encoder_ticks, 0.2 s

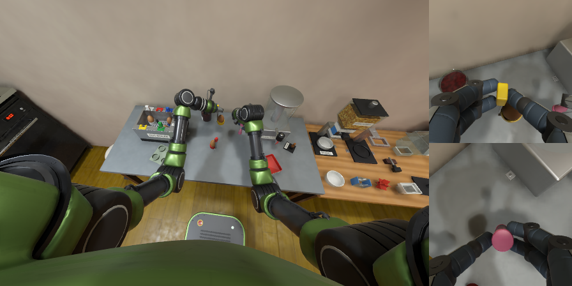R joints -15 20 100 12 -78 133, 652 -82 152, 30 -20 -93, -56 -83 0, 15, tips 0 -16 145, 12 16 146, -12 16 146. L joints -3 23 100 53 -92 69, 696 71 228, 67 -29 -68, -39 -92 0, 7, tips 0 13 145, 12 -10 147, -12 -10 147. Torso joints 617. Base. Camera 103 10 808, 52 7 -85, 12 -99 0
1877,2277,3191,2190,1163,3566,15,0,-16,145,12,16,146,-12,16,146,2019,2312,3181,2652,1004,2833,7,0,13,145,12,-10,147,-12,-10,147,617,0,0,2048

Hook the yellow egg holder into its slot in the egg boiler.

1864,2289,3188,2201,1150,3556,0,0,-4,139,12,5,142,-12,5,142,2050,2257,3332,2535,1054,3006,0,0,0,140,12,0,142,-12,0,142,617,0,0,2048
